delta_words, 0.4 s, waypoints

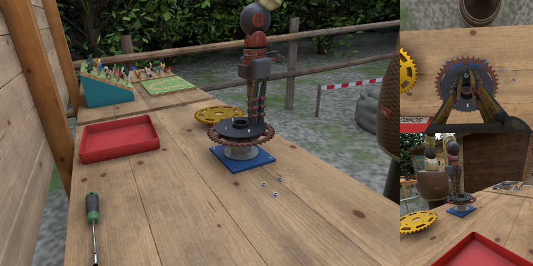R 146 305 772, 0 100 -1, 37 0 -93, 19. Base. Camera 435, -3 41 91, 100 8 0

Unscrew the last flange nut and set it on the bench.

R down 4 tipaway 0 close 19 B500500500
